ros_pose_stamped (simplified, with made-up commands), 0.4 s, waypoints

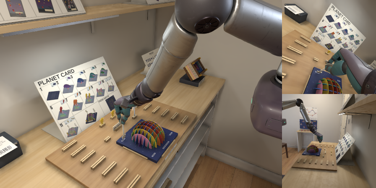R 586 121 135, 10 0 -99, 99 -12 10, 0, tips 15 41 124, 16 53 126, 6 45 65, -10 42 57, -21 41 52. Base. Camera 151 656 632, 48 -74 -48, -84 -55 1
pose: {position: {x: 0.5858, y: 0.1213, z: 0.1354}, orientation: {x: 0.747, y: 0.663, z: 0.037, w: 0.035}}
gripper: {position: 0.0000}
thumb: {thumb_x: 0.0149, thumb_y: 0.0406, thumb_z: 0.1245}
index: {index_x: 0.0165, index_y: 0.0530, index_z: 0.1259}
middle: {middle_x: 0.0063, middle_y: 0.0449, middle_z: 0.0647}
ring: {ring_x: -0.0098, ring_y: 0.0418, ring_z: 0.0574}
little: {little_x: -0.0214, little_y: 0.0414, little_z: 0.0521}
base: {forward: 0.0000, left: 0.0000, turn_left: 0.000}

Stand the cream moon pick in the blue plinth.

pose: {position: {x: 0.5853, y: 0.1220, z: 0.1306}, orientation: {x: 0.747, y: 0.663, z: 0.037, w: 0.035}}
gripper: {position: 0.0004}
thumb: {thumb_x: 0.0160, thumb_y: 0.0496, thumb_z: 0.1216}
index: {index_x: 0.0178, index_y: 0.0448, index_z: 0.1229}
middle: {middle_x: 0.0064, middle_y: 0.0450, middle_z: 0.0647}
ring: {ring_x: -0.0099, ring_y: 0.0417, ring_z: 0.0574}
little: {little_x: -0.0210, little_y: 0.0408, little_z: 0.0527}
base: {forward: 0.0000, left: -0.0001, turn_left: 0.000}
